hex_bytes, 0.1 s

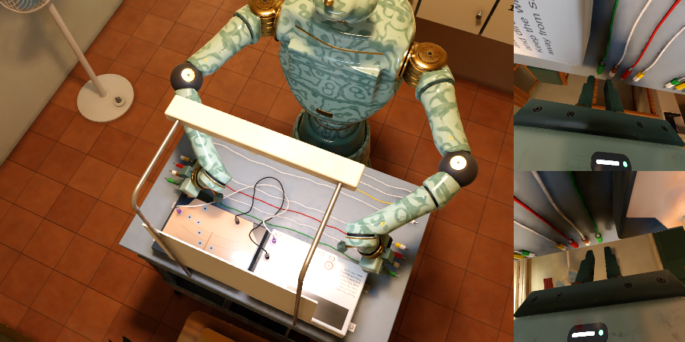R -319 1373 617, -66 69 30, -41 0 -91, 19. L 300 1369 327, 47 86 -20, 42 -2 91, 19. Base. Camera 1429, -5 91 42, 100 5 0

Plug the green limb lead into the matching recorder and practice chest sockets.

7F1804833800800800D2E7F1805824800800800D2E800800800
